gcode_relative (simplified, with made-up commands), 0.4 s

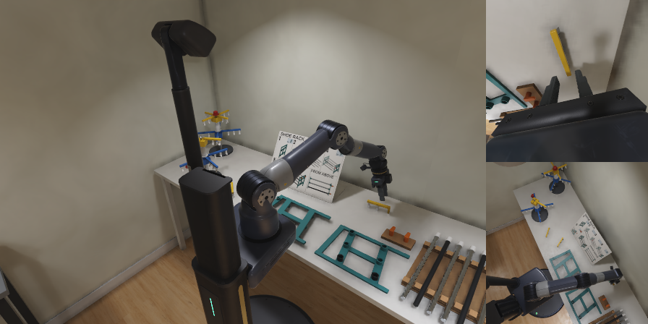R 657 -284 90, 0 -26 -97, 100 -1 0, 34. Base. Camera -597 -531 960, 66 58 -48, 62 -78 -10

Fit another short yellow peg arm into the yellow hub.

G91 G1 X0.9 Y-0.8 Z-39.3
